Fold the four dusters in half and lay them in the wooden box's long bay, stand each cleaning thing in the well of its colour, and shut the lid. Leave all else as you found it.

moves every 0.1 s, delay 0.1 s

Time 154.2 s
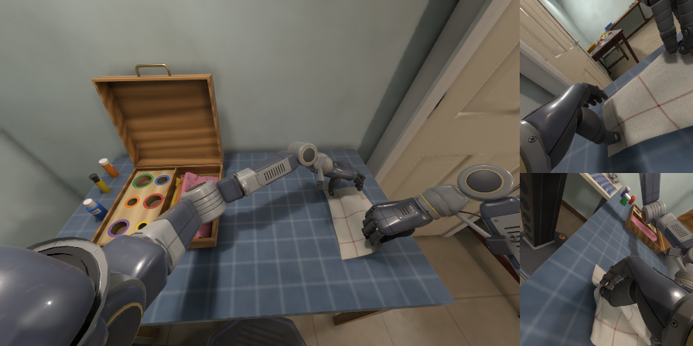C546 R576618301500600500400500498000t516543623i522556625m504554624r487551622l472553609e619593237 L572626350531595501405531496075t515494626i521404626m504404625r487404622l473407608e463598318 E514546

L487505499t501516497
L486505499t501518497
L486506499t500518496
L486506499t500519496
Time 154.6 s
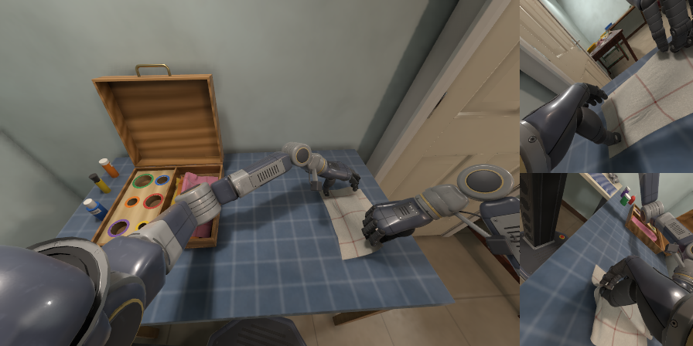C546 R576618301500600500400500498000t516543623i522556625m504554624r487551622l472553609e619593237 L568626349532595501405532496077t516496625i521404626m504404625r487404622l473407608e459599318 E514546

L486507499t500520496
L490507499t500520496
Lt500520496
L495507500t500521495
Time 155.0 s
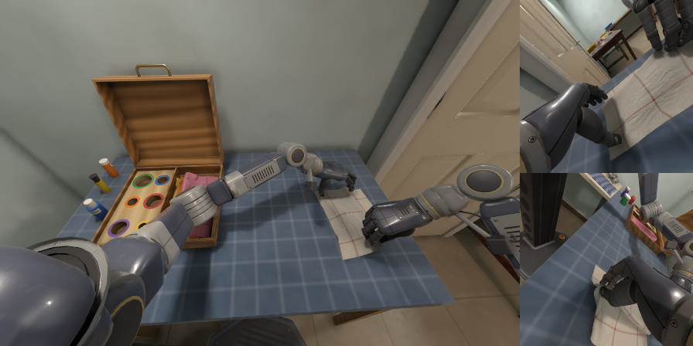C546 R576618301500600500400500498000t516543623i522556625m504555625r487551622l472553609e619593237 L565625349531595501405531496080t515499625i521404626m504404625r487404622l473407608e456601317 E514546

hold
Lt500521494
hold
hold
Lt500518494
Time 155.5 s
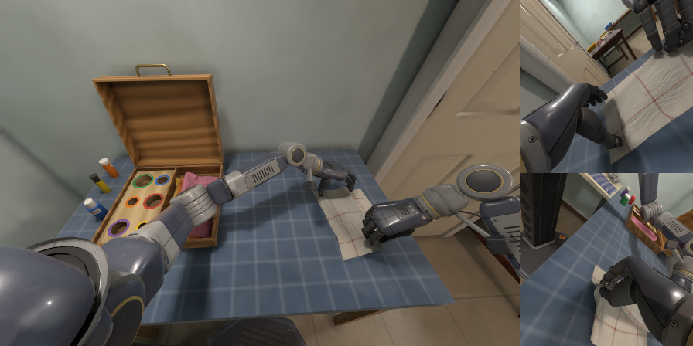C546 R576618301500600500400500498000t516543623i522556625m504555625r487551622l472553609e619593237 L565625349531595501405531496083t515502625i521404626m504404625r487404622l473406608e456600318 E514546

L499499500t500516495
Lt500514496
L498498500t500505498i500499500m500499500r500499500l500496498
L500493499t500491503
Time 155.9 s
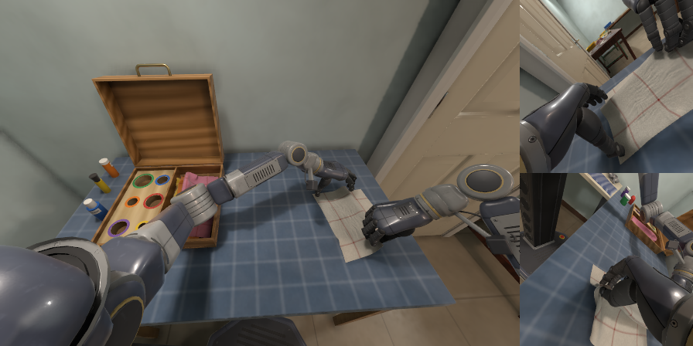C546 R576618301500600500400500498000t516543623i522556625m504555624r487551622l472553609e619593236 L565625349531595501405531496096t516516620i521404626m504404625r487403622l473406607e456600317 E514546

L504487499t500489504
L504489499t500490503
L501495500
Lt500497500
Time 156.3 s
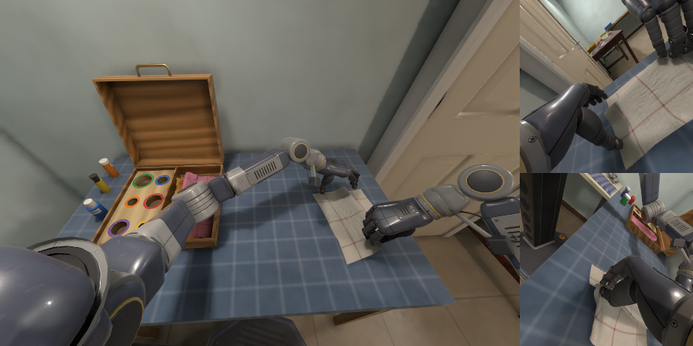C546 R576618301500600500400500498000t516543623i522556625m504555624r487551622l472553609e619593236 L566622349531595501405531496086t515505624i521403626m504403625r487403622l473406607e457598318 E514546

hold
hold
L501499499500500502500
L504499499500499504500t499501500i500499500m500499500r500499500l499496498
L508499499500499507500
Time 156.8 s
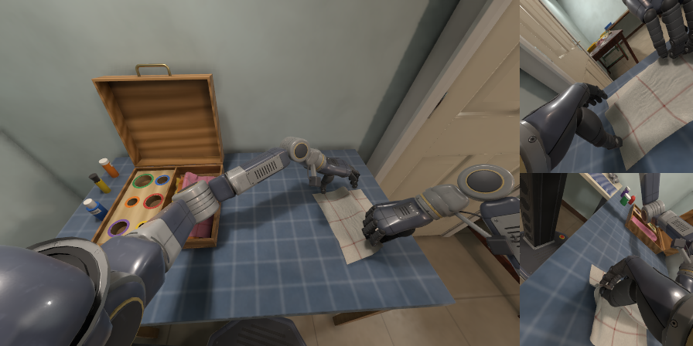C546 R576618301500600500400500498000t516543623i522556625m504555624r487551622l472553609e619593236 L567622349529596501404529496085t516503624i521403626m504403625r487403622l473406607e459597319 E514546

L509499499500499509500
L509499499500499511500l499496498
L508499499500499511500
L505500499500500510500
